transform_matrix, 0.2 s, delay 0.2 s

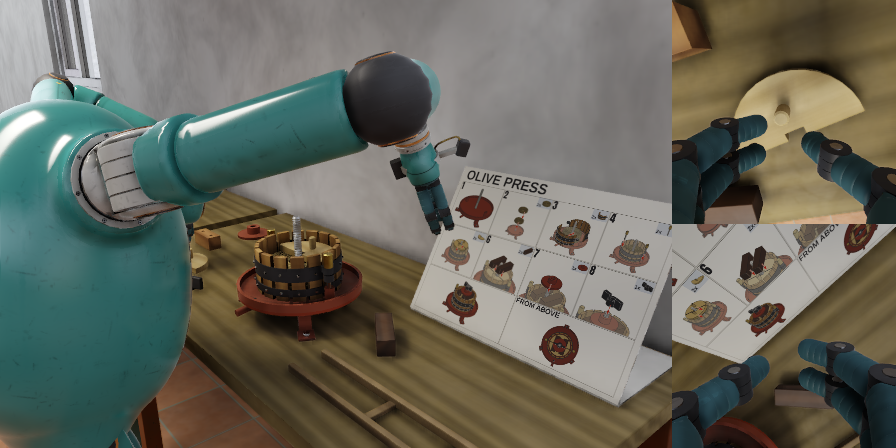R 502 -302 1046, 40 -4 -92, -61 -76 -23, 20, tips 0 -19 145, 12 18 146, -12 18 147. L 336 413 886, 3 8 -100, -33 -94 -9, 24, tips 0 21 145, 12 -20 146, -12 -20 146. Base. Camera -212 -948 1338, 58 76 -30, 79 -61 -3
right matrix: 0.687 -0.609 0.397 0.502 -0.649 -0.760 -0.044 -0.302 0.328 -0.227 -0.917 1.046; gripper: 0.020; thumb: 0.000 -0.019 0.145; index: 0.012 0.018 0.146; middle: -0.012 0.018 0.147
left matrix: 0.943 -0.332 0.031 0.336 -0.334 -0.939 0.081 0.413 0.003 -0.087 -0.996 0.886; gripper: 0.024; thumb: 0.000 0.021 0.145; index: 0.012 -0.020 0.146; middle: -0.012 -0.020 0.146
base: 0.000 0.000 0.000

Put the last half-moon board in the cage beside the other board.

right matrix: 0.687 -0.609 0.396 0.502 -0.648 -0.760 -0.044 -0.302 0.328 -0.227 -0.917 1.046; thumb: 0.000 -0.020 0.145
left matrix: 0.940 -0.340 0.031 0.339 -0.342 -0.936 0.089 0.415 -0.001 -0.094 -0.996 0.842; middle: -0.012 -0.021 0.146
